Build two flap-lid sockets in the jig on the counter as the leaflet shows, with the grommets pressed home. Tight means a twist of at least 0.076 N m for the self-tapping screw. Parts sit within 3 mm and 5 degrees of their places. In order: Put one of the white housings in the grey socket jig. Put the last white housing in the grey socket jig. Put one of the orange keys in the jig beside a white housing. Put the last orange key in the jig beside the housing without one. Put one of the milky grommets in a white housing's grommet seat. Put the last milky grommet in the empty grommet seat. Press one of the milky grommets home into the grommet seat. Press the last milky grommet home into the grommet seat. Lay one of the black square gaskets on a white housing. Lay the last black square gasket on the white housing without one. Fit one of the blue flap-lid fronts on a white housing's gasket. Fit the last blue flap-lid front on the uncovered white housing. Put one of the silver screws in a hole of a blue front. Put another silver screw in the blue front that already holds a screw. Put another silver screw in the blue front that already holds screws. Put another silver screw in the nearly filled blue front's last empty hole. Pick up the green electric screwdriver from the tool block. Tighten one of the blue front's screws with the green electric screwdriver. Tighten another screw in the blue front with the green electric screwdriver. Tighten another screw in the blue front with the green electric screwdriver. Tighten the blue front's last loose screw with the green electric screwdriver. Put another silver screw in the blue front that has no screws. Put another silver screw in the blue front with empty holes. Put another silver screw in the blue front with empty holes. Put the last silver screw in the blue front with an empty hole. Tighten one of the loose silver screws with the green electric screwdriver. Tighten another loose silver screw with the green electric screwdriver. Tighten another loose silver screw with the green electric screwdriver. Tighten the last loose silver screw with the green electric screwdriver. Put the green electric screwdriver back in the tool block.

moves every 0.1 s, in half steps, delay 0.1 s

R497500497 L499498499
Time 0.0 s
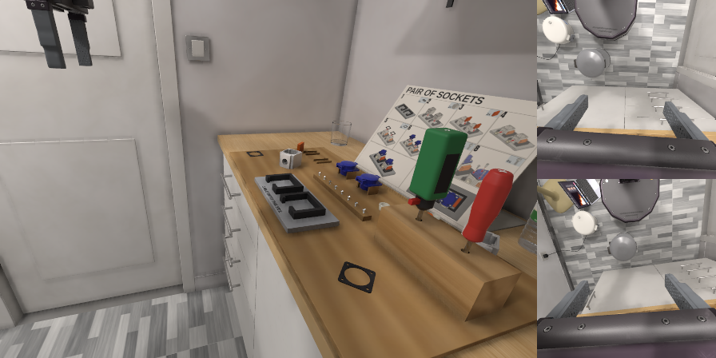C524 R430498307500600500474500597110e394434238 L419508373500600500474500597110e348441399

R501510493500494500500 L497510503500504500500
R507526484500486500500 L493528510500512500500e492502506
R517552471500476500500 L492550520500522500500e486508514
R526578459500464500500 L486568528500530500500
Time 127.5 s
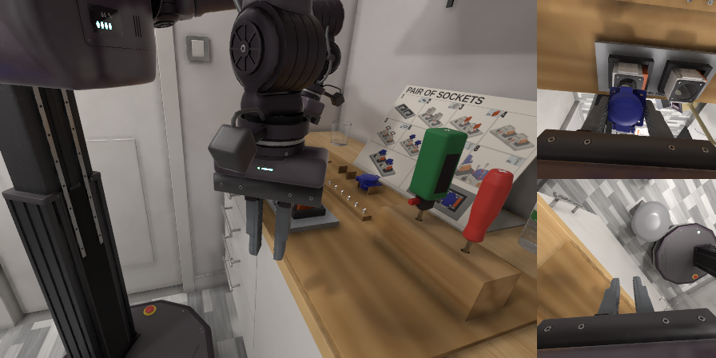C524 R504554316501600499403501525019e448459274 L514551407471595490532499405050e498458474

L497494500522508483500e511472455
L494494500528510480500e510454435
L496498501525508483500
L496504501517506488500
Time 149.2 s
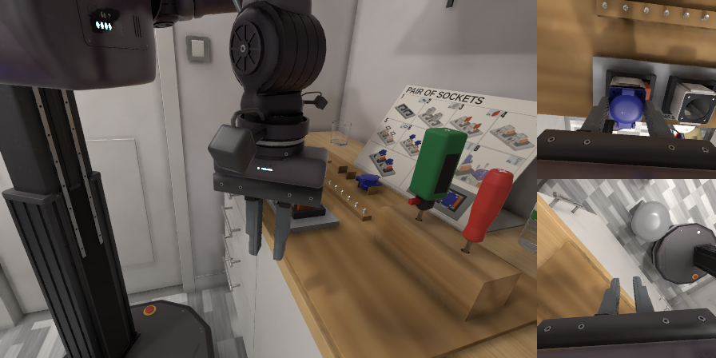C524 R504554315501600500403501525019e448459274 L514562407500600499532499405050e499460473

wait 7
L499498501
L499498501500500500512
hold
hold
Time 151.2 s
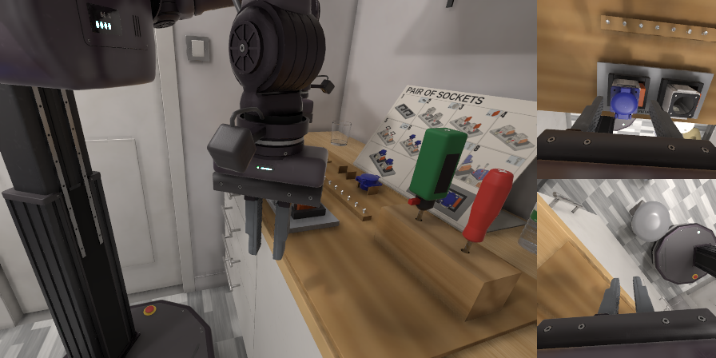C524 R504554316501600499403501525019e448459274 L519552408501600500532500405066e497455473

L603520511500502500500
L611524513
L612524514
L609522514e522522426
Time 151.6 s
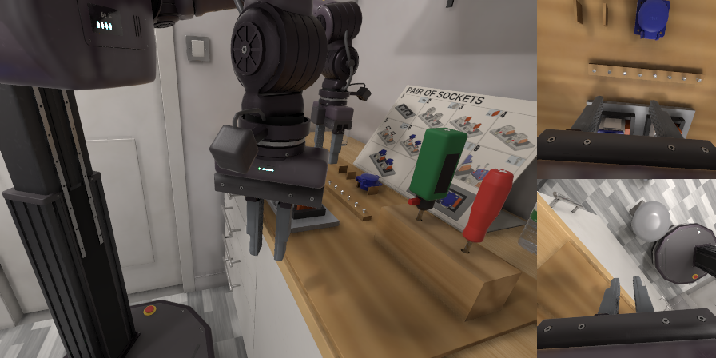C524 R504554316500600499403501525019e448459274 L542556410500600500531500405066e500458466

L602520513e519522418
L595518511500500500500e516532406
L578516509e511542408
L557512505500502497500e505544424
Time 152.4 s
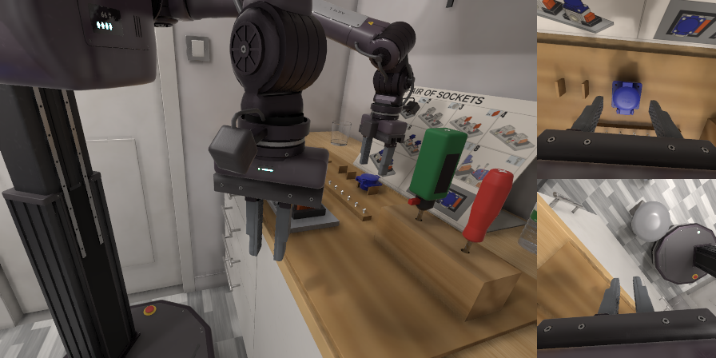C524 R504554315501600500403501525019e448459274 L572562412500600500530500405066e504468440

hold
hold
hold
L493498502
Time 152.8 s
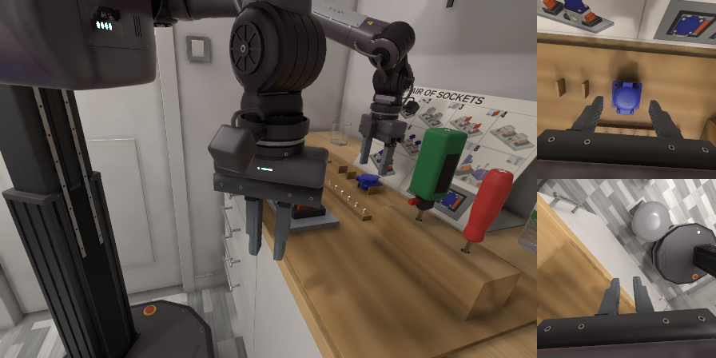C524 R504554315501600500403501525019e448459274 L572562412500600500530500405066e504468440

L492498503
hold
hold
hold
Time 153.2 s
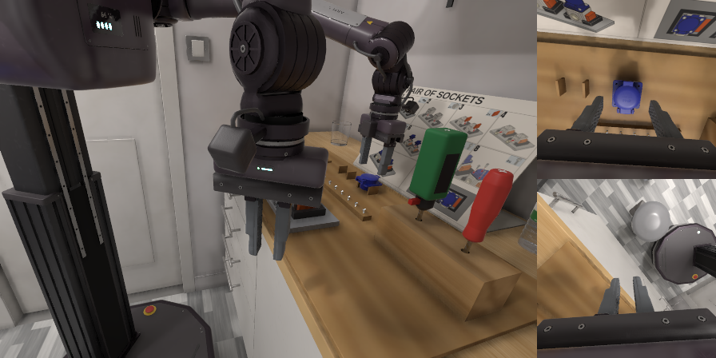C524 R504554315501600500403501525019e448459274 L571562412500600500530500405066e504468441

L496512501
L494526500e498534479
L493534502e498542479
L492534503
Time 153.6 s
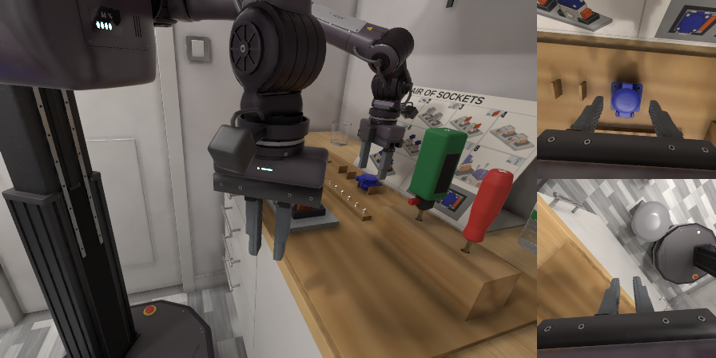C524 R504554315501600500403501525019e448459274 L571566412500600500530500405066e504470440

L494528503
L494518503
hold
hold
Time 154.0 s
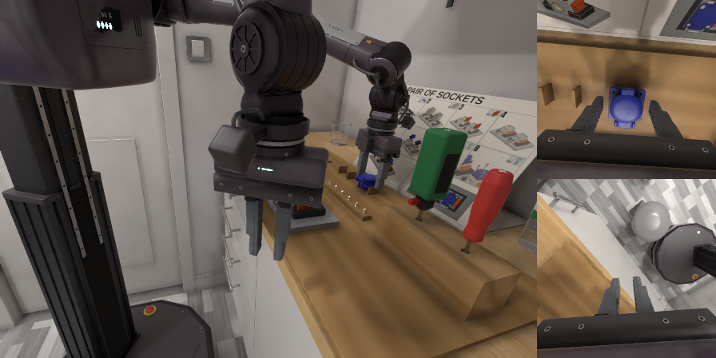C524 R504554315501600500403501525019e448459274 L571572412500600500530500405066e504476438

hold
L494500503500500500480
hold
hold
hold
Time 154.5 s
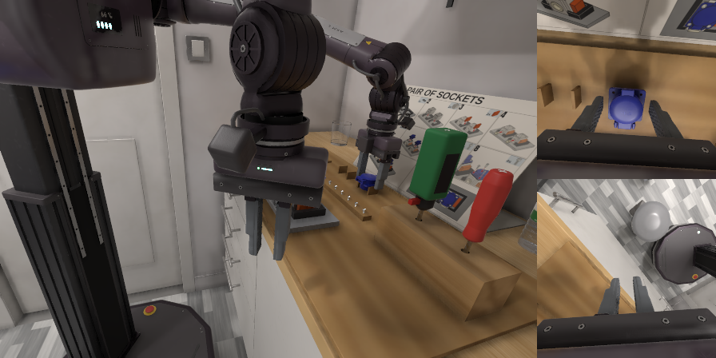C524 R504554315501600500403501525019e448459274 L571572412500600500530500405066e504476437

hold
hold
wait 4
L492496503
hold
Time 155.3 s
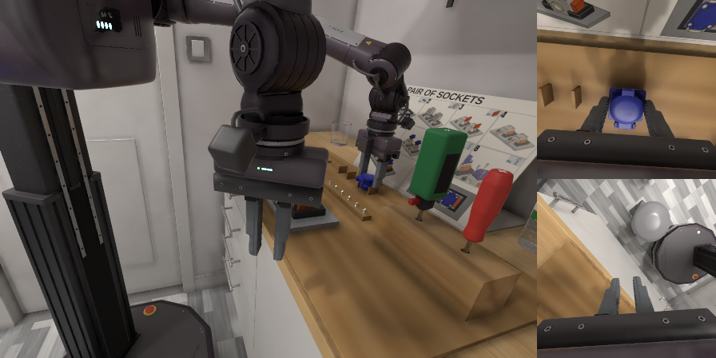C524 R504554315501600500403501525019e448459274 L571572412500600500530500405051e504476437

hold
hold
L492476503
L490454502
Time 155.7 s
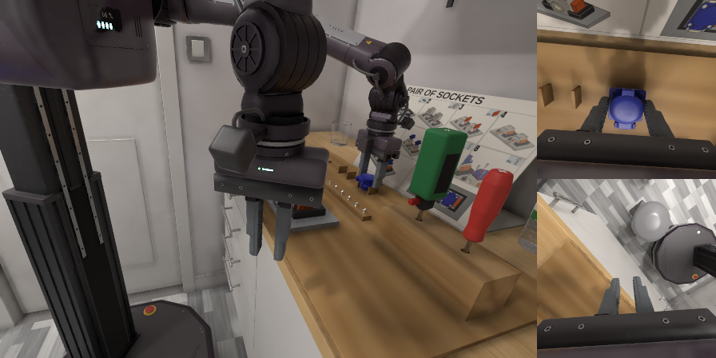C524 R504554315501600500403501525019e448459274 L571572412500600500530500405051e504476438

L483434497499500501500
L470438491499500504500
L444452471499500510500
L419470452496500516500
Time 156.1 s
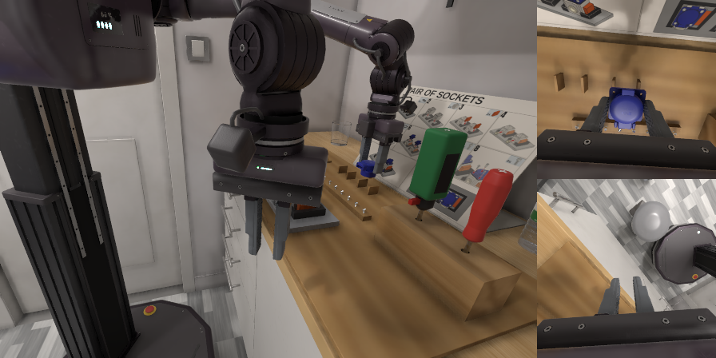C524 R504554316501600499403501525019e448459274 L569560410499600499530500405050e504467443

L404478441495500517500
L397476436493500518500e497478503
L394476434493500518500e497474494
L396476435493500518500e497476492
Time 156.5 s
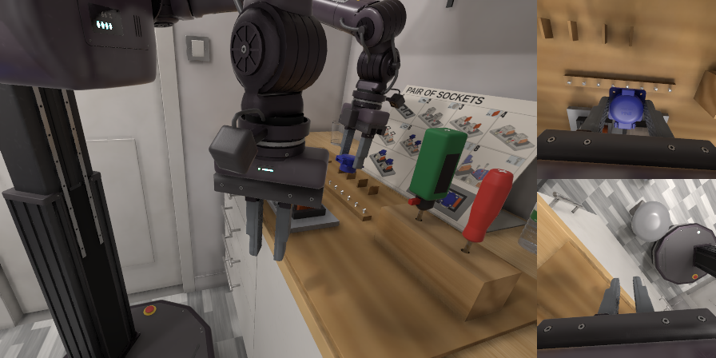C524 R504554315500600500403501525019e448459274 L549554398487599496530500405050e504461448

L399478438493500518500e498486490
L407482443493500518500
L433490460495500514500
L460500478497500509500
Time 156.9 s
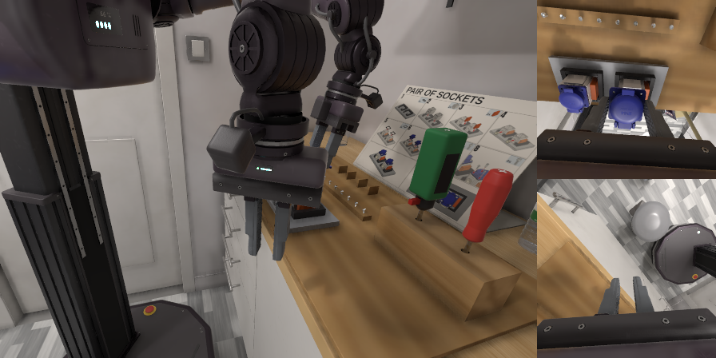C524 R504554315501600500403501525019e448459274 L527549384474596492530500405050e503458448

L481506490
L491510497
L496506501
L497502503
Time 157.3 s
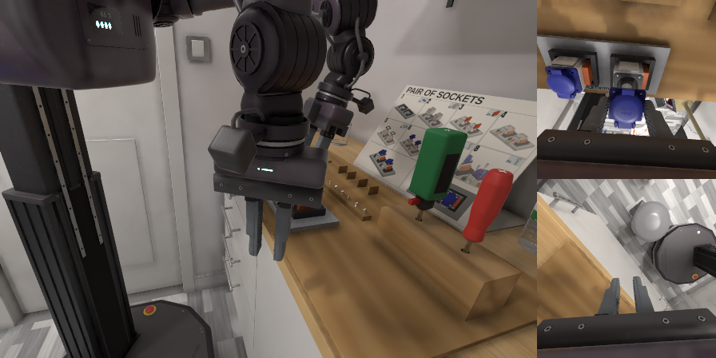C524 R504554315501600500403501525019e448459274 L522551381471595491530500405050e504460447

hold
hold
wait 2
L500498503
hold
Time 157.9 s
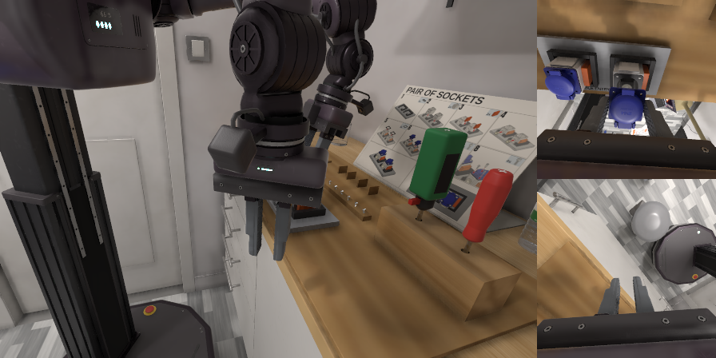C524 R504554315501600500403501525019e448459274 L522551381471595491530500405050e504460447

L500498503
hold
hold
hold
L496510501
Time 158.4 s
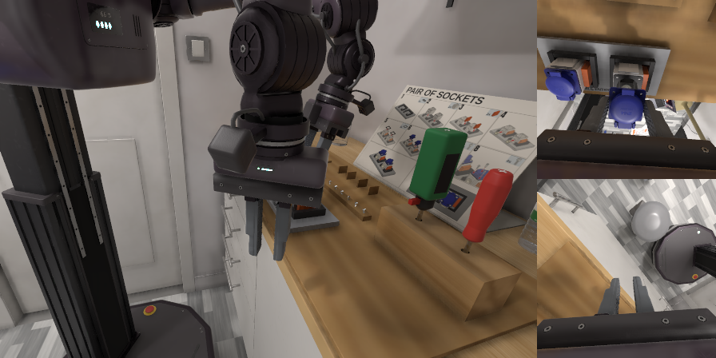C524 R504554315501600500403501525019e448459274 L523551381471595491530500405050e504460447

L496520501500500503500
L496524501
L496522501499500501500
L497518503
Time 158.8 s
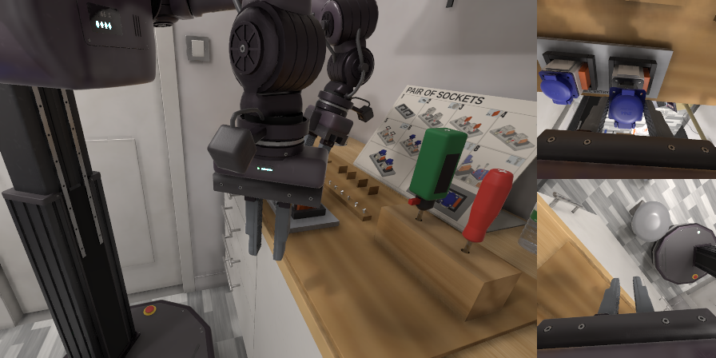C524 R504554315501600500403501525019e448459274 L522555381469595491530501405050e504462446

L500512503499498499500
L503506503500498497500
L504500504501500496500
L501500504503500494500
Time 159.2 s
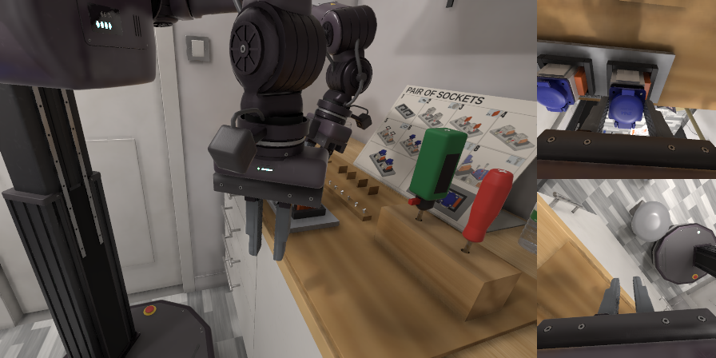C524 R504554315501600500403501525019e448459274 L523558381470595490531500405050e504464446

L500500503503500491500
L499500501503500491500
L496500501503500491500
L494500503503500491500
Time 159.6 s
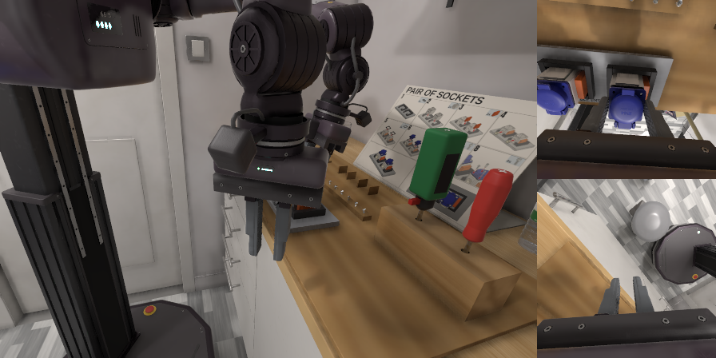C524 R504554315501600500403501525019e448459274 L524558381475597492531500405050e504463446

L496500501503500491500
L496500501503500491500
L496500501503500491500
L497500503503500491500
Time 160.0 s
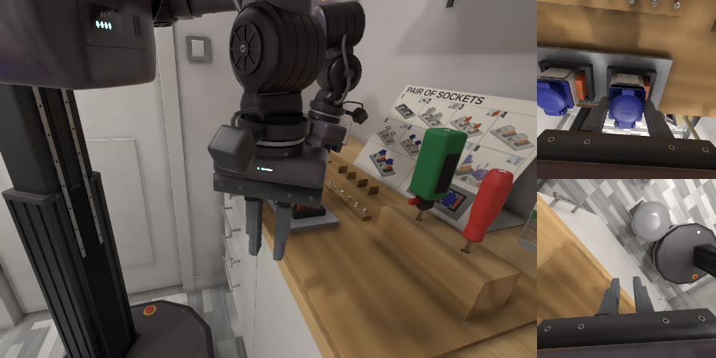C524 R504554315501600500403501525019e448459274 L523559381482598494531500405050e504462447

L497500503503500491500
L497500503503500491500
L496500501503502491500
L496500501503500491500
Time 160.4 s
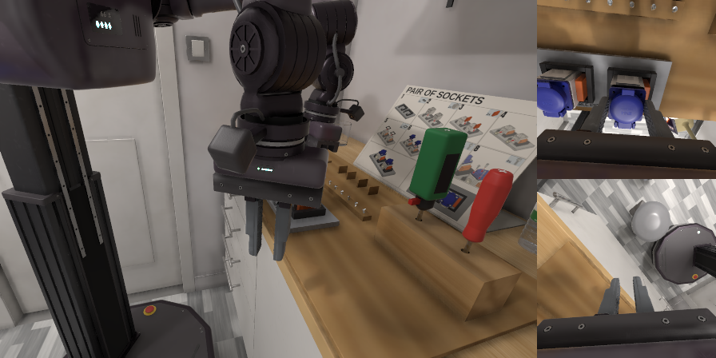C524 R504554315501600500403501525019e448459274 L523559381488599497531500405050e504462447

L496500501501500493500
L499500501501500493500
hold
hold
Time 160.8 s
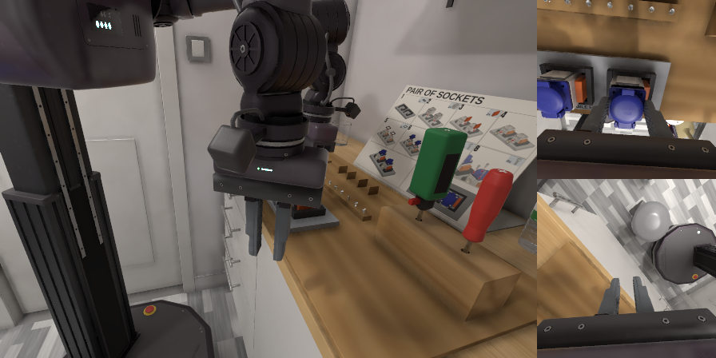C524 R504554315501600500403501525019e448459274 L523560381494600498530500405050e504461447

L497498503
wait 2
L496504501501500496500
L494510503501500493500
L494512503
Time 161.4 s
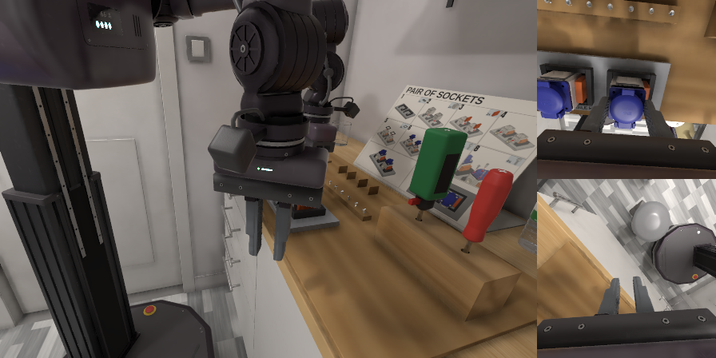C524 R504554315501600500403501525019e448459274 L523560381496600499531500405050e504461446

L497512503501500496500
hold
hold
hold
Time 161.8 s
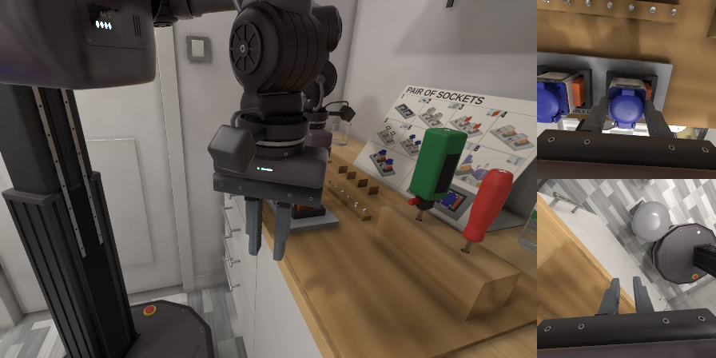C524 R504554315501600500403501525019e448459274 L522562381499600500531500405050e504462446

hold
L497498503500500500512
hold
hold
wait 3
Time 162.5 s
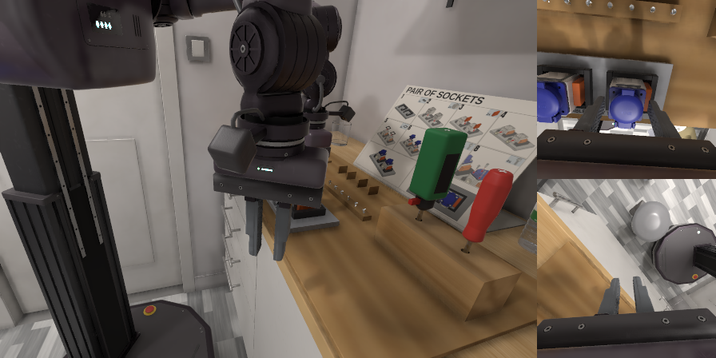C524 R504554315501600500403501525019e448459274 L522562381499600500530500405062e504462446

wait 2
R511492511501508496540 L499478501
R531486522503520494540 L499454504500502500460
R556476537504534490540 L506444514499508501460
R576466551508548486540 L513448530500514500460e492464520
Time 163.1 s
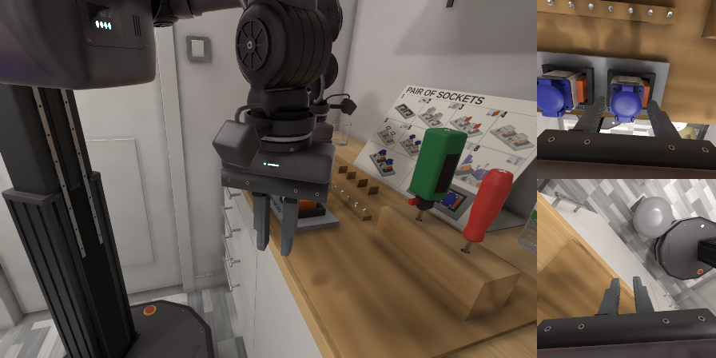C524 R507553317503600501405503532019e450459275 L522557381499600500530500405062e504459447

R586462558511554483540 L518466537500520500500
R589462558514554483500 L520488545500526500463
R589462555515554484500 L529512565500538500500
R589460555517554486500e542498546 L538530587499552499500
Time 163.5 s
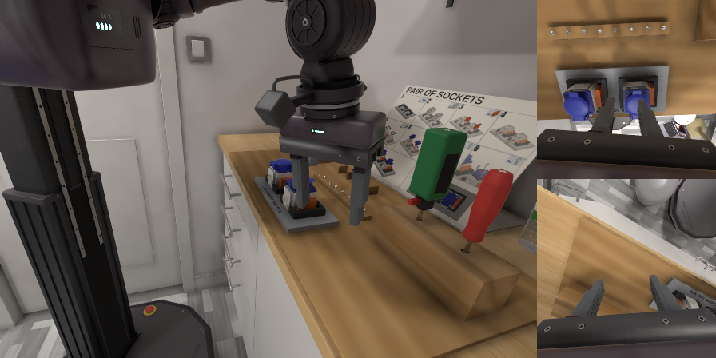C524 R526545329516599505426508567070e458460282 L526550388499600500515500401025e502454453

R587460557518552487500e539500546 L540542600499558499500
R580462553518548487500e536502546 L537550606500562500500
R559474540515536490500 L537552603501562499500e494534547
R537482525510524493500 L533550596500560497500e492546551
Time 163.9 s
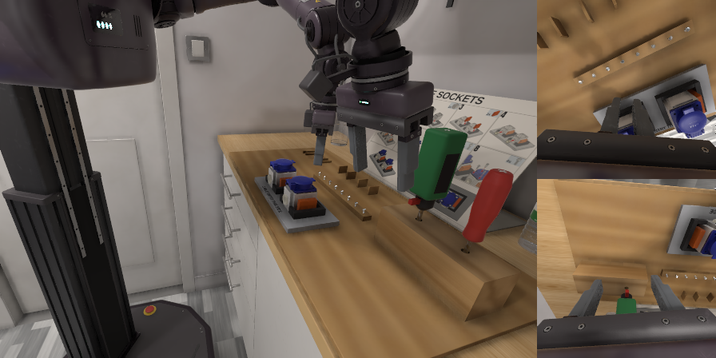C524 R546537340528596509459503591070e466459291 L536559409499600500472500404017e500454465

R516490510504512496500 L524538576500548497500e493532533
L516524549501532499500e497520514
L506510523500516500500
hold
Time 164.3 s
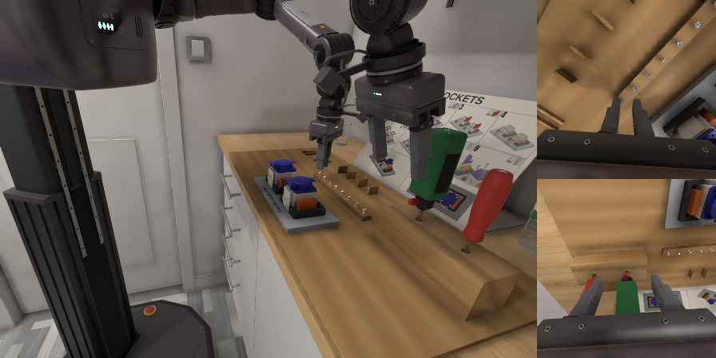C524 R552535344532594510470501595070e469460294 L542568426500600500440500420017e498461474

R497500497
hold
hold
hold
